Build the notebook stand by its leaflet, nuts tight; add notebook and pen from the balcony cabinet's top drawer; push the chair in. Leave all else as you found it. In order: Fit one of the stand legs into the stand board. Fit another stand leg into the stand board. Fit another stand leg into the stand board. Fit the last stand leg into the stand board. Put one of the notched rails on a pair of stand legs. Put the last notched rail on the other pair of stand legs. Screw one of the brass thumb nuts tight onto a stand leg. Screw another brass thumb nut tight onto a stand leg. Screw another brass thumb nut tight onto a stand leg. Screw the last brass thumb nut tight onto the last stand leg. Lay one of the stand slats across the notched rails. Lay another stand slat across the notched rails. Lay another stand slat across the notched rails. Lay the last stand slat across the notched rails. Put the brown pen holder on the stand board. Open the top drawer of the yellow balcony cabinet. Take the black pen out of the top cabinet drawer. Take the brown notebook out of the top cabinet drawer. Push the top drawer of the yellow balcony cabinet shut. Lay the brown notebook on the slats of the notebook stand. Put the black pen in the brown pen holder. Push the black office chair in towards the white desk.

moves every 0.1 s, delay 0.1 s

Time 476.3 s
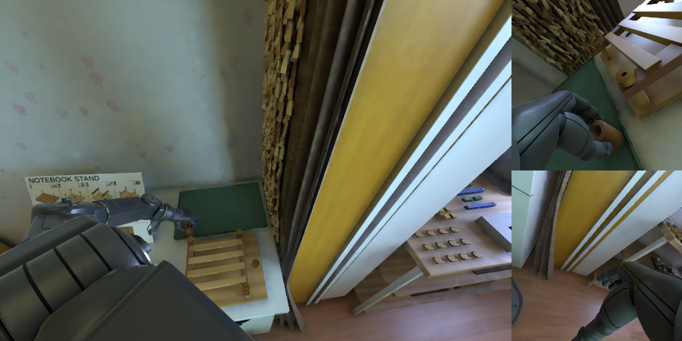C545 R578720231497600491531510595081t513490603i518589604m503590605r489590602l476588586e571617164 L430693360500600500406500466027t512481605i520442606m505442606r491466555l482467550e405595305 E535545

Lt502482495i499507498m500506497
Lt502482495i499508498m500508497r500500497
Li499510497m500509496l501500498
Lm500509497r500500498
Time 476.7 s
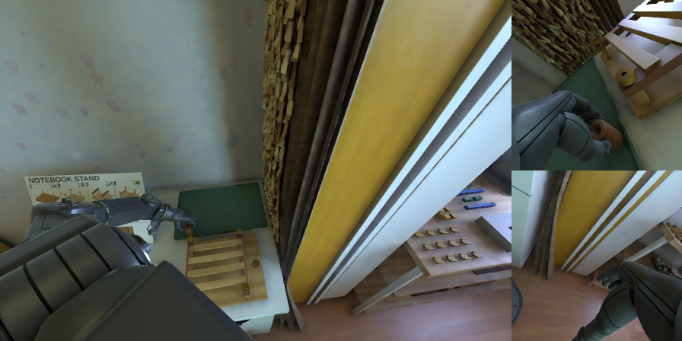C545 R578720231497600491531510595081t513490603i518589604m503590605r489590602l476588586e571617164 L430693360500600500406500466025t513479604i520441606m505442605r492466553l482467548e405595305 E535545

Lt501483495r500500498l501500498
Lr500500498l500500498
hold
Li499509498r500500498l500500498
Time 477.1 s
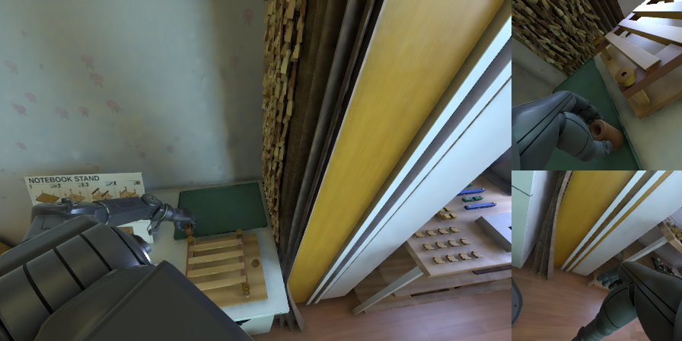C545 R578720231497600491531510595081t513490603i518589604m503590605r489590602l476588586e571617164 L430693360500600500406500466025t513479604i520442605m505442605r492466551l483467546e405595305 E535545

hold
L500497499
L500487499r500499498l500499499e492490497
L500474499e485480495
L500462499e480470494
